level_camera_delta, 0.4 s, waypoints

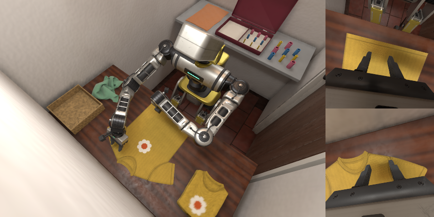R -227 921 299, -21 94 -26, -78 0 63, 50. L 37 910 525, 18 96 22, 79 -1 -62, 46. Base. Camera 1811, 3 86 51, 100 -3 0

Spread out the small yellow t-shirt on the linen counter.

R496536478500500501496 L482547560503502500500 B500500500
